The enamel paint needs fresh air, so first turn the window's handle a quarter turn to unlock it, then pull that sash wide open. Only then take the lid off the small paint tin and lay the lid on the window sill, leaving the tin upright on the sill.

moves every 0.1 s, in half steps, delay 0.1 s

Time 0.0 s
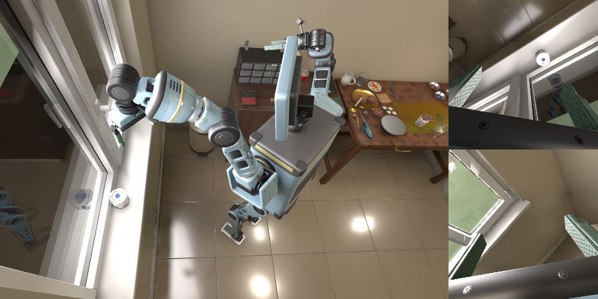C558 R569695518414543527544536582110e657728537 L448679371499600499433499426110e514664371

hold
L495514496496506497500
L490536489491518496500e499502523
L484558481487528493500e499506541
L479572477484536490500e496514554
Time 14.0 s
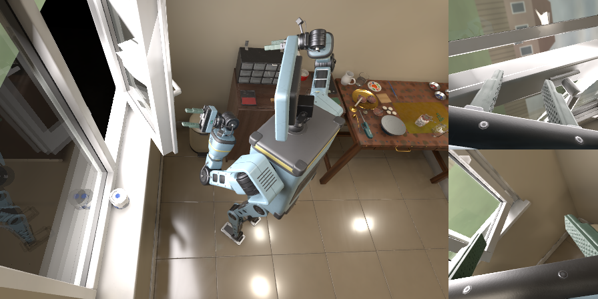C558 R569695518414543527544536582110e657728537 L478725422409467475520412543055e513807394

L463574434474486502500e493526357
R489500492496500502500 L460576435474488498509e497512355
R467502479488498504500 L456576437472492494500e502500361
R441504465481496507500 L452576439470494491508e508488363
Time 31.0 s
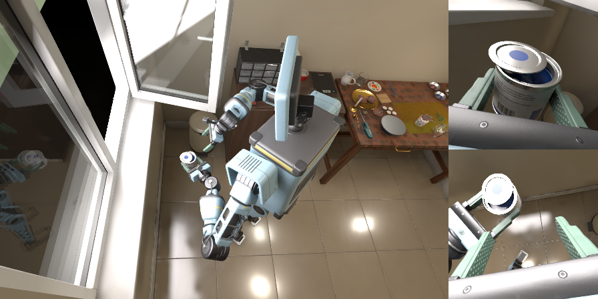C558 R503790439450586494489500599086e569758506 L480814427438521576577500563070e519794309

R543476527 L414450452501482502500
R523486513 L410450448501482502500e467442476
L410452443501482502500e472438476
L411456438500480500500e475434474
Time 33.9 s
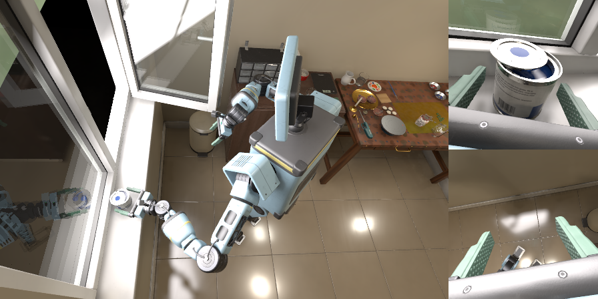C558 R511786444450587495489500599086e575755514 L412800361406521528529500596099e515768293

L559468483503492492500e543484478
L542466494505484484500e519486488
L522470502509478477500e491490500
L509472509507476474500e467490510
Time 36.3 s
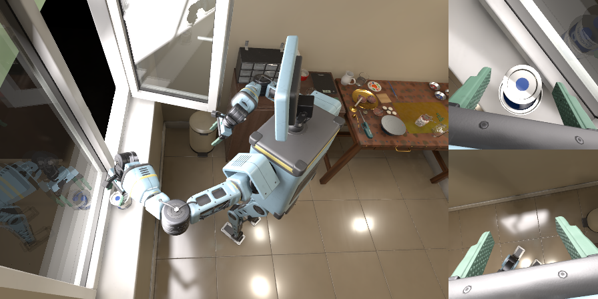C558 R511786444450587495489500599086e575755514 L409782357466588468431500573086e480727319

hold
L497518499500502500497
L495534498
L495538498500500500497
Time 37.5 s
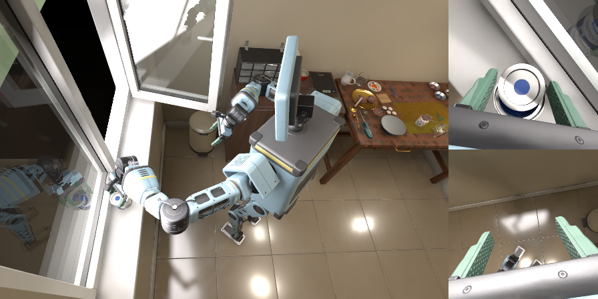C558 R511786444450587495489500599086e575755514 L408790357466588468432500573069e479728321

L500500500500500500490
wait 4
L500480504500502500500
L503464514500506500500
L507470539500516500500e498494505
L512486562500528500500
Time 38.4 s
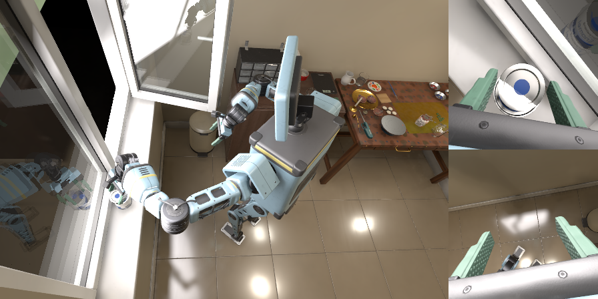C558 R511786444450587495489500599086e575755514 L408785359465588469434500575069e479727320

L513498572500534500500
L513500577500534500500
L516502578502534499500
L516508575502534499500
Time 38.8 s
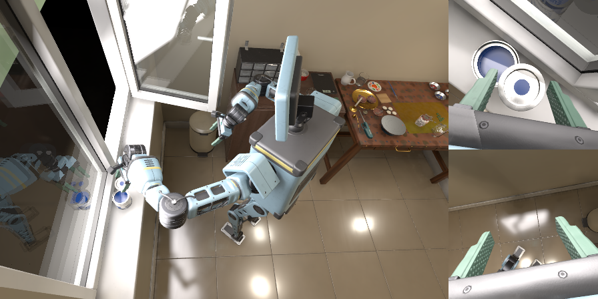C558 R511786444450587495489500599086e575755513 L411784375458588478454500589069e478725324

L514530565500530500500
L510554549499522498500
L505570527502512499500e488504524
L500574509e490502523
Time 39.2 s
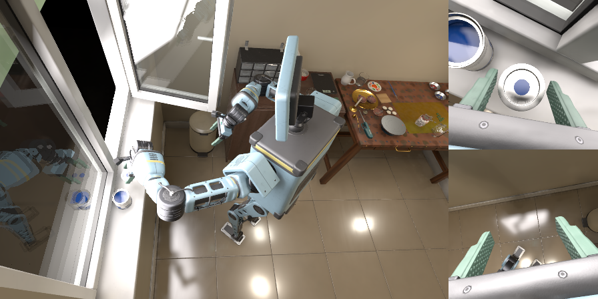C558 R511786444450587495489500599086e575755513 L413792388455588487473501596069e475723330

L499564498e491498523
L499546498
L501536497
L502528499500500500514e496500513
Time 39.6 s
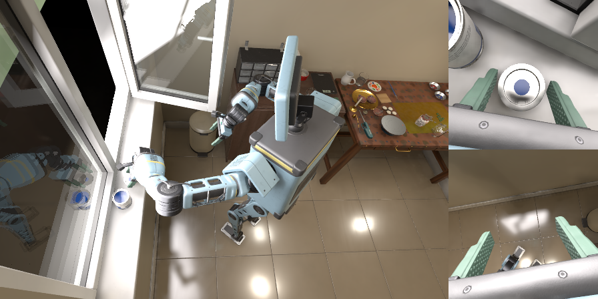C558 R511786444450587495489500599086e574755514 L413805388455588488473500596069e473723335

L500514500
L500504500
hold
hold
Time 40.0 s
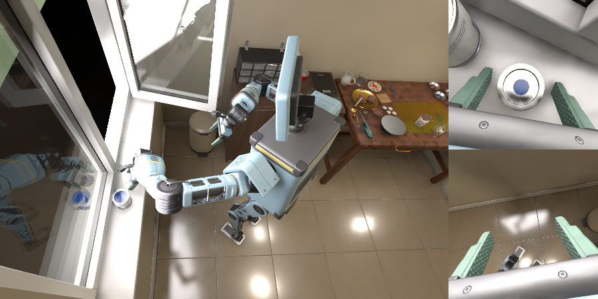C558 R511786444450587495489500599086e575755513 L413807388455588488474499596083e473723336

hold
L507480501497500499500
L514456502
L526434502
L539430498
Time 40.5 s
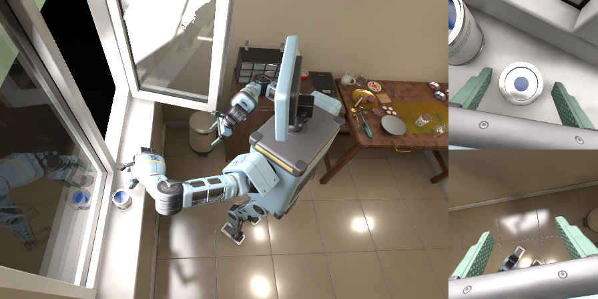C558 R511786444450587495489500599086e575755513 L415803388455588488474500596083e474721335

L555432489
L568438483
L575442479e528514440
L573446480e524524447
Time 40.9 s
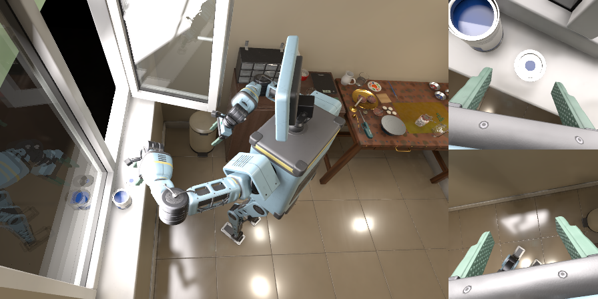C558 R511786444450587495489500599086e575755513 L426788387454588488474500597083e479719325

L560456485
L544466489
L523482492
hold
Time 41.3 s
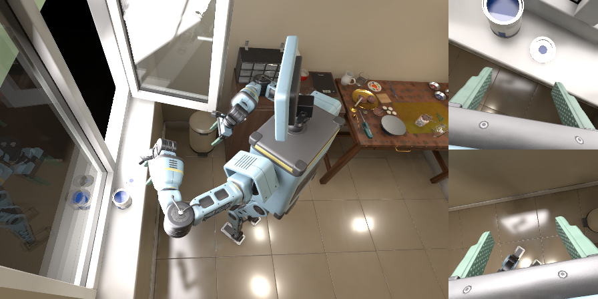C558 R511786444450587495489500599086e574755514 L439778383454588488474499597083e483723316

hold
hold
hold
hold
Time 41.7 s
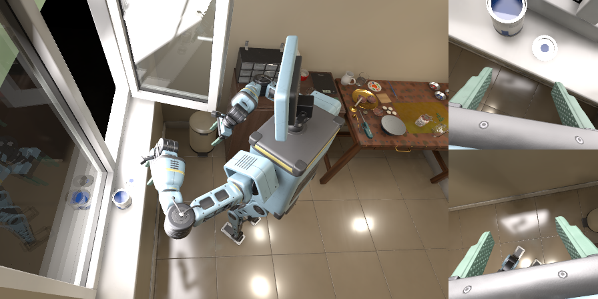C558 R511786444450587495489500599086e574755514 L440778383455588488474500596083e483724315

hold
hold
hold
hold
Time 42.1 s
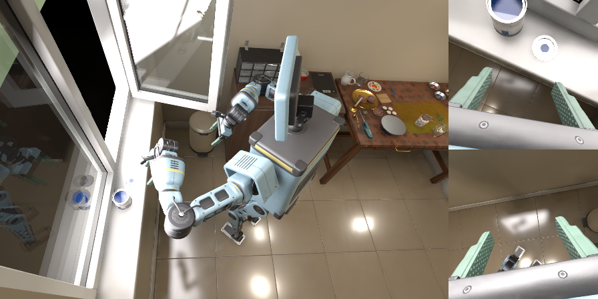C558 R511786444450587495489500599086e574755514 L440778383455588488474500596083e483724315

hold
hold
hold
hold
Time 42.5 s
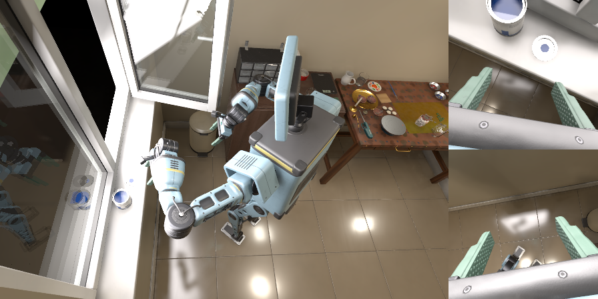C558 R511786444450587495489500599086e574755514 L440778383455588488474500596083e483724315

done
